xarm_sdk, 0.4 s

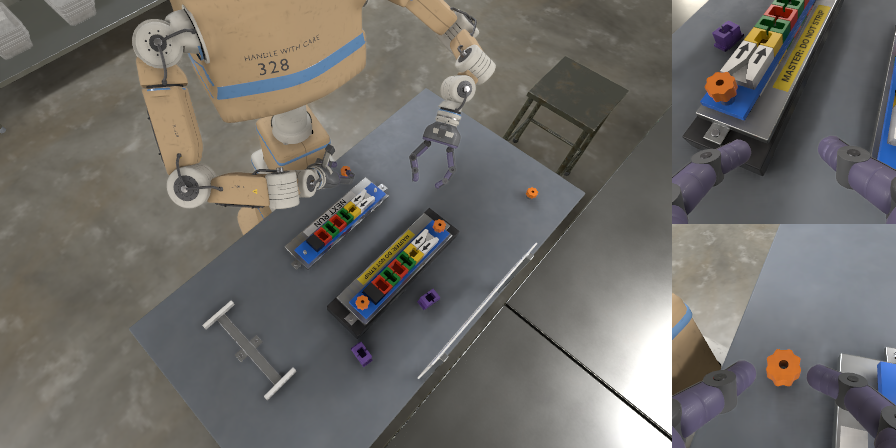R 239 41 60, -34 70 -63, 90 44 0, 33, tips 0 -27 146, 0 23 145. L 419 198 125, 49 -59 -64, -77 -64 0, 44, tips 0 31 146, 0 -30 147. Base. Camera 862 -329 1062, -42 24 -88, 49 87 0
right.set_servo_cartesian([239.1, 41.4, 60.3, -179.7, -50.7, 115.7])
right.set_gripper_position(220)
right.move_thumb(0.0, -26.6, 145.6)
right.move_index(0.0, 22.7, 145.1)
left.set_servo_cartesian([418.9, 197.6, 125.0, 179.8, -50.0, -50.0])
left.set_gripper_position(296)
left.move_thumb(0.0, 30.8, 146.2)
left.move_index(0.0, -29.7, 146.8)
base.move(0.0, 0.0, 0.0)

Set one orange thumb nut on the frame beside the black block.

right.set_servo_cartesian([234.3, 50.2, 42.1, -179.7, -50.7, 115.6])
right.set_gripper_position(293)
right.move_thumb(0.0, -29.6, 145.8)
right.move_index(0.0, 29.3, 147.1)
left.set_servo_cartesian([418.7, 198.0, 124.9, 179.9, -49.9, -50.1])
left.set_gripper_position(299)
left.move_thumb(0.0, 31.1, 146.3)
left.move_index(0.0, -30.1, 146.9)
